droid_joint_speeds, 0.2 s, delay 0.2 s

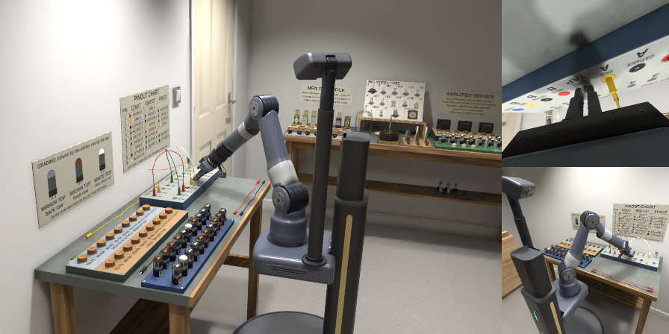R joints 39 34 92 53 23 -72, 545 -300 64, 66 -14 -73, 19 98 -1, 10. Torso joints 378. Base. Camera -168 1675 767, 21 -93 -29, -97 -23 3

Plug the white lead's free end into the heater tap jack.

[0.01, 0.00, 0.00, 0.04, 0.00, -0.04, 0.77, 0.000, 0.000, 0.000, 0.00]
